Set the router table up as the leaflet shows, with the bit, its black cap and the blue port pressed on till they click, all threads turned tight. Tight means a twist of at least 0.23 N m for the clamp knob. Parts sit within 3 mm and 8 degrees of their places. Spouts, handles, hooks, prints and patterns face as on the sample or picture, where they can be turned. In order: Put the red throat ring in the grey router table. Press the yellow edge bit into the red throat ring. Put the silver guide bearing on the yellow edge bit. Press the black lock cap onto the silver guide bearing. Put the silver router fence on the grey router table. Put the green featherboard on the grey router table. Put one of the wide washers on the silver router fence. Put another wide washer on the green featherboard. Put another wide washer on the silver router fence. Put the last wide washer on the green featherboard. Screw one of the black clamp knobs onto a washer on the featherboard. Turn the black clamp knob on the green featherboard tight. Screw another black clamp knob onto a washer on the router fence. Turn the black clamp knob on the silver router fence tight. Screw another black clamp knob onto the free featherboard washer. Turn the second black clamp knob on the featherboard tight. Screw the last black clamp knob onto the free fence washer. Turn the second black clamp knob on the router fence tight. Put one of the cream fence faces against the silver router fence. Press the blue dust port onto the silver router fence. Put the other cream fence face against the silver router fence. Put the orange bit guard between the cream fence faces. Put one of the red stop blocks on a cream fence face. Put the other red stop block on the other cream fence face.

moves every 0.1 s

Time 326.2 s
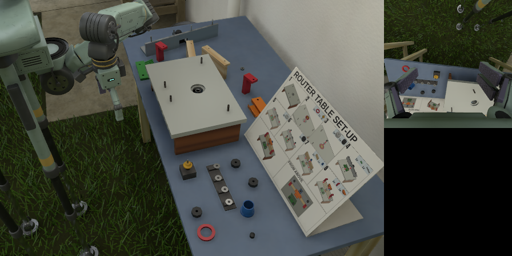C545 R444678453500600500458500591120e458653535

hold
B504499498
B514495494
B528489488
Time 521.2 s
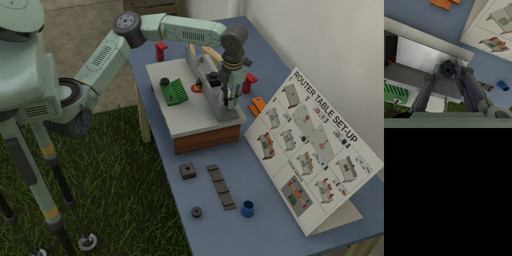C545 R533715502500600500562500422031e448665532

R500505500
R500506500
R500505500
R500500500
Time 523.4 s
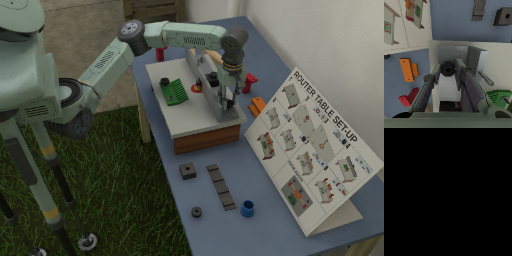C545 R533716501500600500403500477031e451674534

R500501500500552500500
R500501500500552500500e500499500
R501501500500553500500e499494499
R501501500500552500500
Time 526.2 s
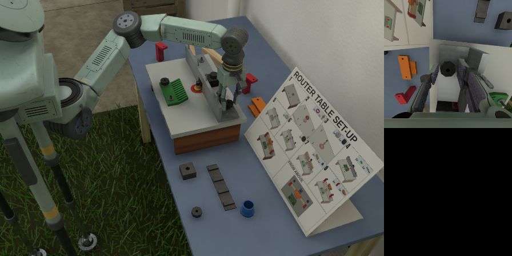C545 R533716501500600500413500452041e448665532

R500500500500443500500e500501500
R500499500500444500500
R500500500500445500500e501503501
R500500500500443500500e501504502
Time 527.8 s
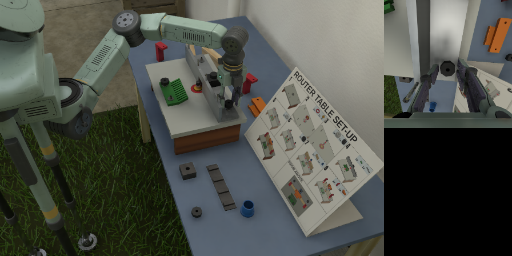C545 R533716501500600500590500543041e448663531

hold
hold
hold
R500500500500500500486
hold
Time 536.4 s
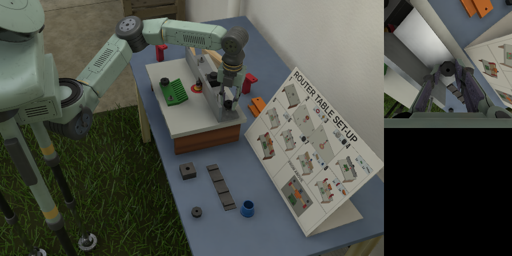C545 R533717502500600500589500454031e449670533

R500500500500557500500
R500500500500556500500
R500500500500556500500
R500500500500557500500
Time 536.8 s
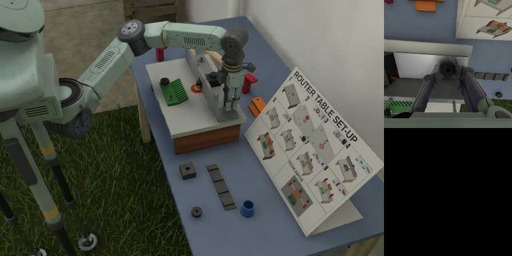C545 R533717502500600500527500404031e451674534

R500500500500557500500e500499500
R500500500500557500500
R500500500500556500500
R500500500500557500500e499498500
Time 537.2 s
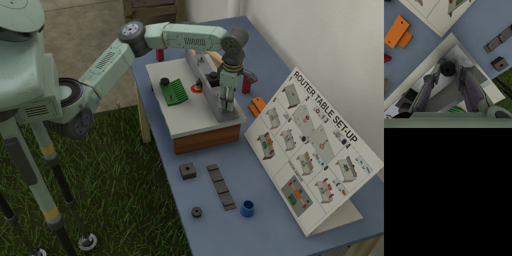C545 R533717502500600500447500415031e451675534

R500500500500558500500
R500500500500557499500e501501500
R500500500500557500500
R500500500500557500500e500497499
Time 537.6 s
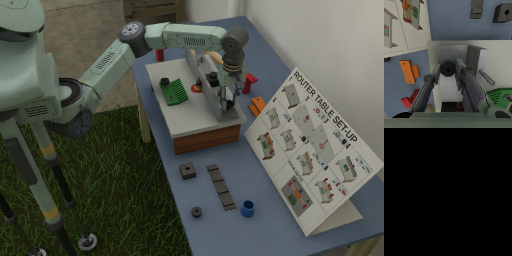C545 R533717502500600500402500482031e451675534

R500500500500557499500e498495500
R500500500500556499500
R500500500500557500500
R500500500500556500500e499496499
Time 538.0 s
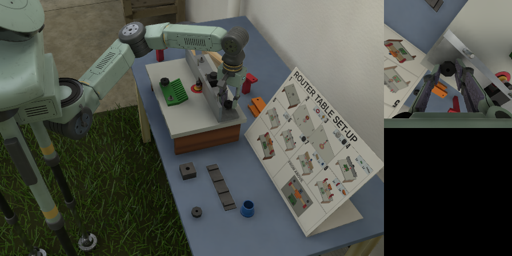C545 R533717502500600500414500552031e451676534

R500500500500557500500
R500500500500556500500
R500500500500557500500
R500500500500556500500
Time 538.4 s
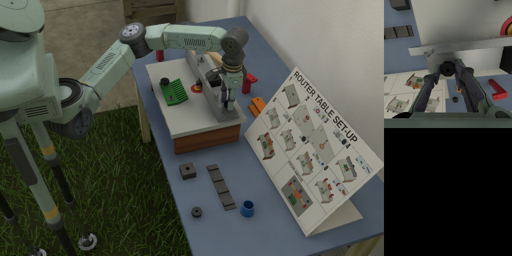C545 R533717502500600500492500600031e451677534

R500500500500548500500
R500500500500530500500
R500500500500515500510
R500500500500506500500
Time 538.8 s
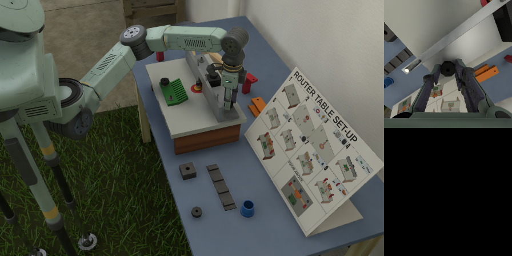C545 R533717502500600500531500595035e452679535

hold
hold
R500500500500488500500
R500500500500466500500
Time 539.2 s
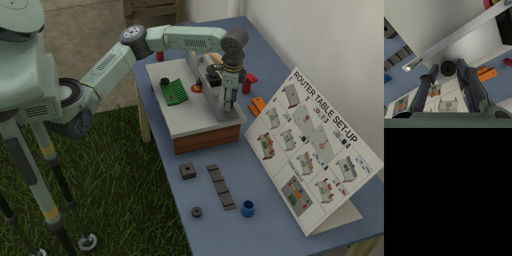C545 R533717501500600500525500597042e452679535

R500500500500450500500
R500500500500445500500
R500500500500444500500
R500500500500442500500
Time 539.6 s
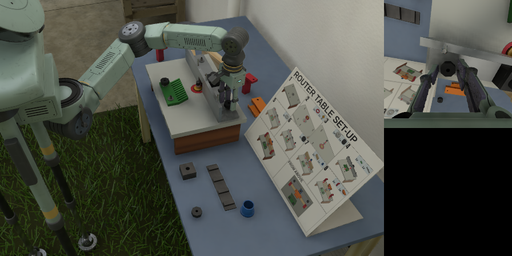C545 R533717501500600500450500587042e451675534

R500500500500443499500e495487499
R500500500500443499500
R500500500499444500500
R500500500499445500500
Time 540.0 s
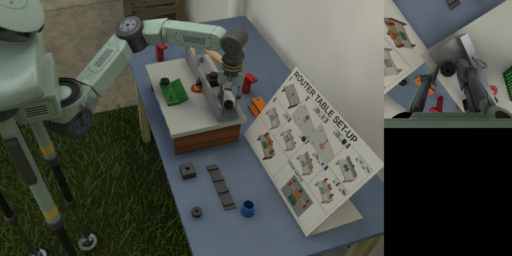C545 R533717501500600500401500511042e450670533

R501500500500443500500
R500499500500444500500
R500499500500444500500
R500500501500444500500e499497499
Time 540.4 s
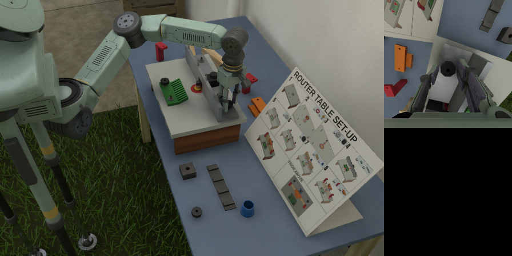C545 R533717502500600500425500434042e448665532

R500500500500444500500
R500501500500444500500e499496499
R500500500500444500500e500502501
R500500500500444500500
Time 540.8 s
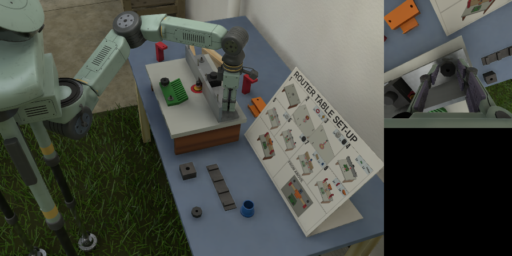C545 R533717501500600500497500400042e448664532

R500500500500443500500e500500500
R500499500500444500500e500503501
R500500500500443500500
R500500500500444500500e500500500
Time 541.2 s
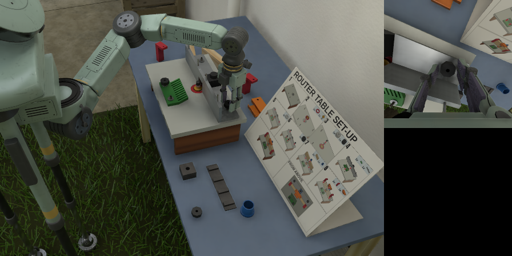C545 R533717502500600500572500431042e448664532

R500500500500443500500e501502501
R500501500500443500500
R500500500500443500500e501501500
R499499500500445500500
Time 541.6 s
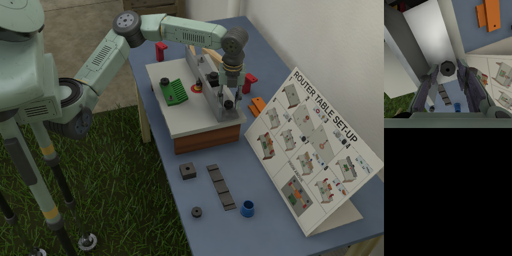C545 R533717501500600500600500506042e448664532

R500500500500453500500e500497499
R500500500500469500500
R500500500500485500500
R500500501500494500500
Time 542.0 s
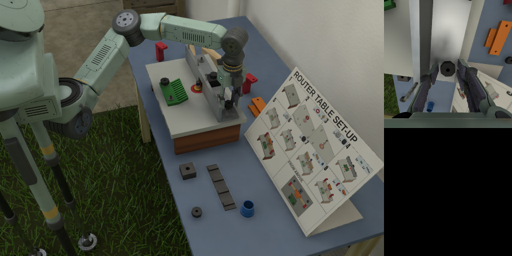C545 R533717502500600500590500544042e448663531

R500500500
hold
hold
R500500500500501500486
hold
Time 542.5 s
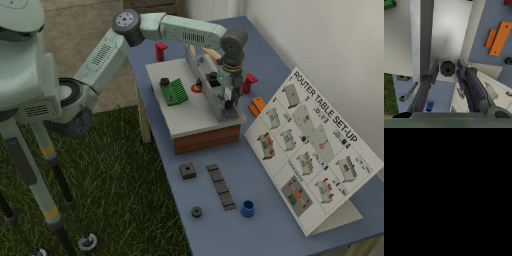C545 R533717502500600500589500545039e448663531

R500500500500500500500
hold
hold
hold
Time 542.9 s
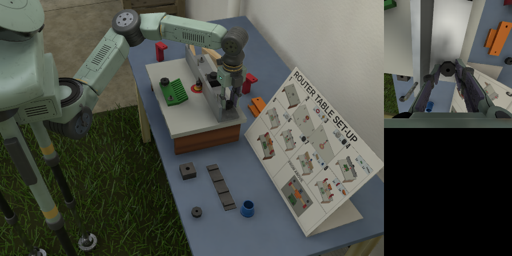C545 R533717502500600500589500545032e448663531

R500500500500512500493
R500500500500534500504
R500500500500550500500
R500500500500556500500
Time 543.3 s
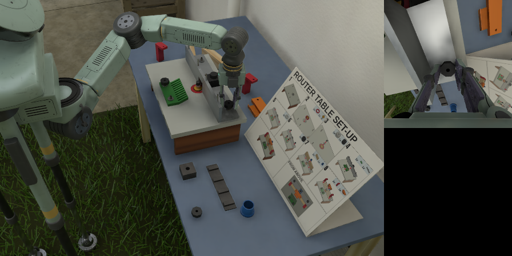C545 R533717502500600500600500494032e448665532

R500500500500556500500
R500500500500557500500
R500500500500556500500
R500500500500557500500
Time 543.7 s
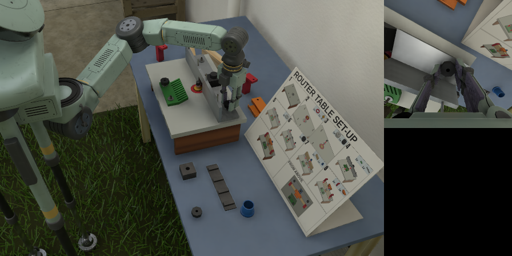C545 R533717502500600500563500422032e450670534

R500500500500557500500
R500500500500557500500
R500500500500556500500e505513501
R500500500500557500500e501502500
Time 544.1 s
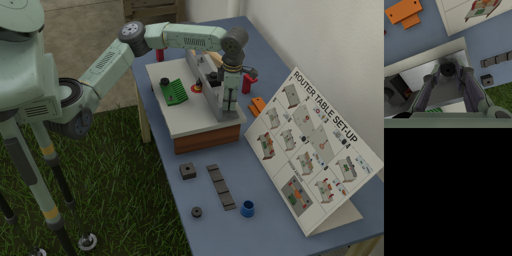C545 R533717502500600500485500401032e451675534

R500500500500556500500
R500500500500557500500
R500500500500556500500e501503500
R500500500500556500500e498493499
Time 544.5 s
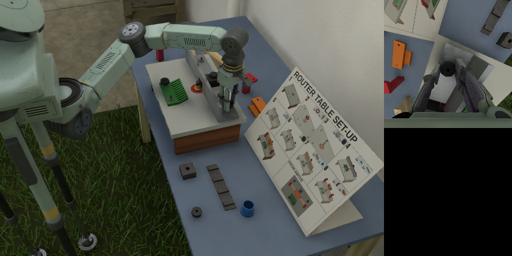C545 R533717502500600500423500436032e451676534

R500500500500557500500
R500500500500555500500
R500500500500556499500e501505501
R500500500500557499500e499494499
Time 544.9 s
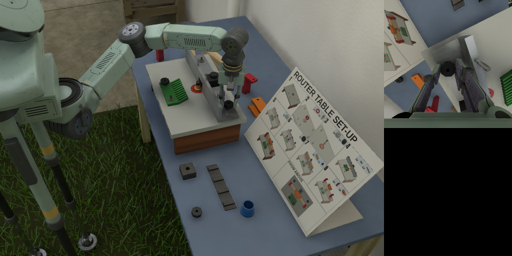C545 R533717502500600500401500513032e451676534

R500500500500557500500
R500500500500556500500
R500500500500557500500e500501500
R500500500500556500500e498493499
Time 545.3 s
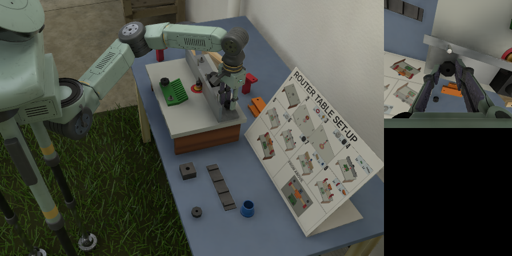C545 R533717502500600500452500587032e451676534

R500500500500557500500
R500500500500557500500
R500500500500547500500
R500500500500530500500
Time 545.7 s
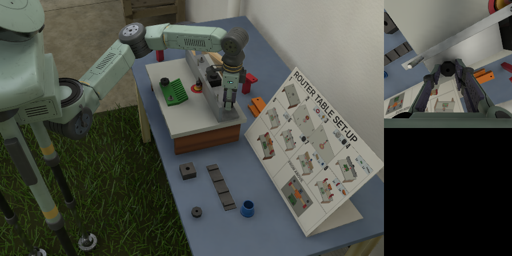C545 R533717502500600500517500598032e451677534

R500500500500516500510
R500500500500506500509
hold
hold
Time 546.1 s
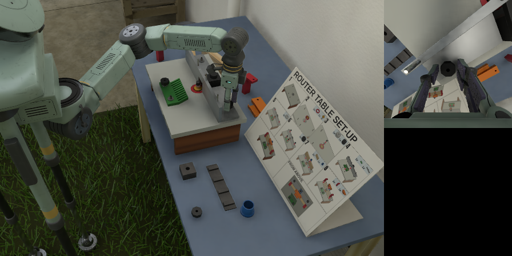C545 R533717502500600500531500595041e452677535

R500500500500488500500
R500500500500466500500
R500500500500449500500
R500500500500445500500
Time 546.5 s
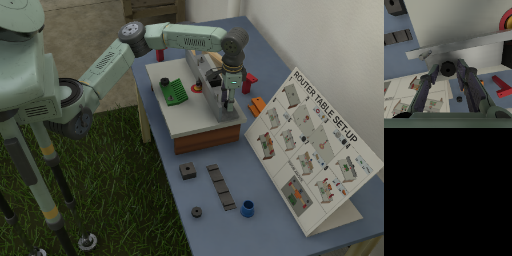C545 R533717501500600500478500598041e451675534

R500500500499443500500
R500500500500444500500
R500500500500443500500e497486497
R501499500500444500500
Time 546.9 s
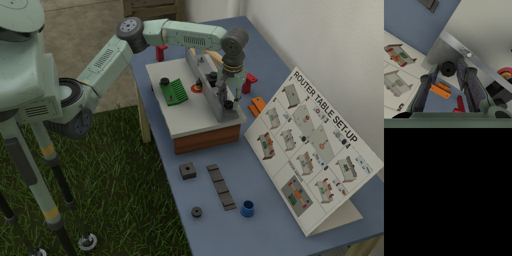C545 R533717501500600500413500550041e450671533

R500500500500444500500
R500500500500444499500
R500500500500444499500
R500500501500443500500e498492498
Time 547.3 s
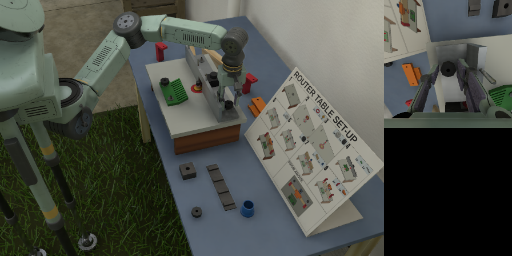C545 R533717501500600500402500480041e448665532

R500500500500444500500e500500500
R500500500500443500500
R500500500500443500500e500503501
R500499500500443500500
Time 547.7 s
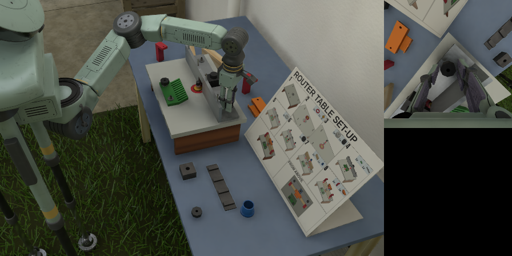C545 R533717502500600500448500415041e448665532

R500501500500443500500e499497499
R500500500500443500500e500502501
R500500500500444500500
R500500500500444500500e499499500
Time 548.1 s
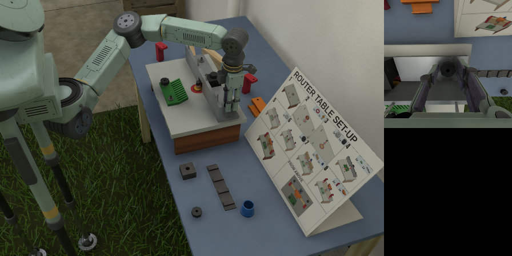C545 R533717502500600500538500407041e448665532

R500499500500444500500e500501500
R500500500500443500500
R500500500500443500500e500502501
R499500500500444500500e500504502
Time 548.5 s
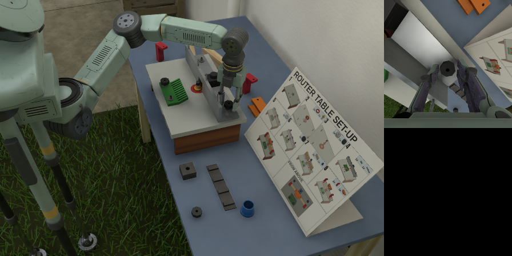C545 R533717501500600500594500466041e448664532

R500501500500444500500
R500500500500443500500e500501500
R500499500500453500500
R500500501500469500500e500501501
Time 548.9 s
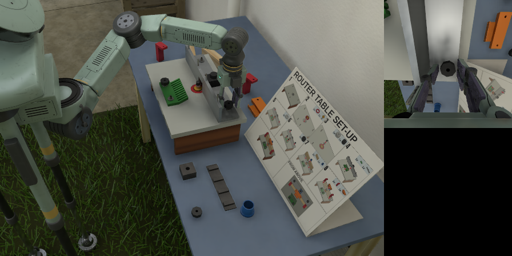C545 R533717502500600500593500537041e448665532

R500500500500485500500
R500500500500494500500
hold
R500500500
hold
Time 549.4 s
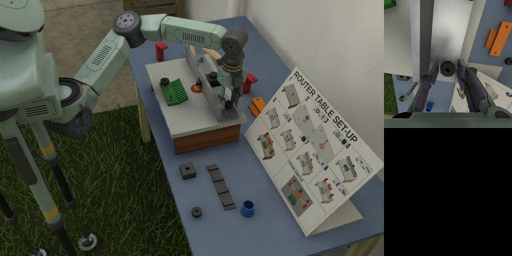C545 R533717502500600500589500546041e448664532

R500500500500501500487
hold
R500500500500500500500
hold
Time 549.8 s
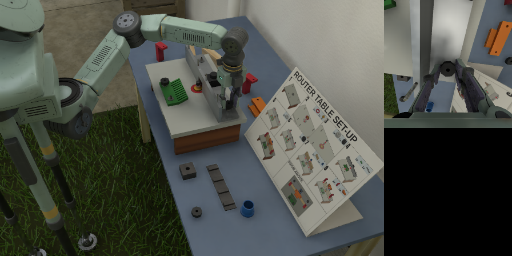C545 R533717502500600500589500545032e448664532

hold
hold
R500500500500512500493
R500500500500534500504
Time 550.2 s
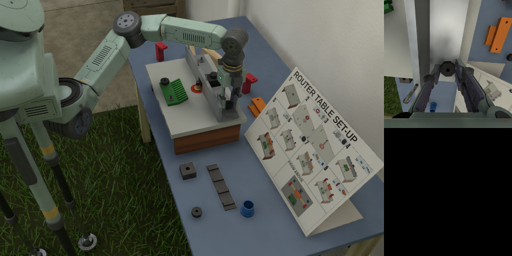C545 R533717502500600500594500533032e448665532

R500500500500551500500
R500500500500556500500
R500500500500557500500
R500500500500557500500
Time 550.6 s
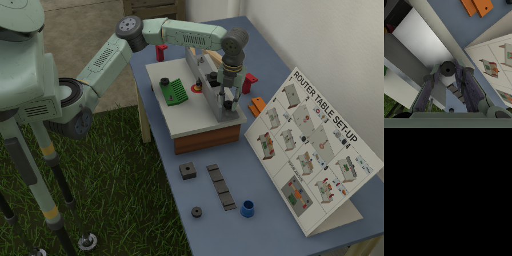C545 R533717502500600500593500463032e449669533

R500500500500556500500
R500500500500556500500
R500500500500556500500
R500500500500556500500e503513502
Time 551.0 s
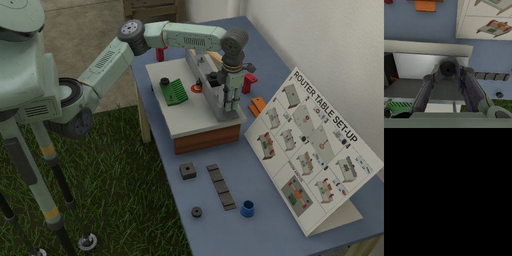C545 R533717502500600500526500403032e451674534

R500500500500556500500e501503500
R500500500500556500500e499496499
R500500500500557500500
R500500500500556500500
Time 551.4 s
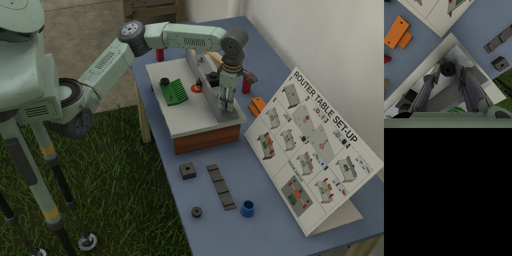C545 R533717502500600500446500416032e451675534

R500501500500557500500e499497500
R500501500500556500500
R500501500500557500500
R500501500500557500500
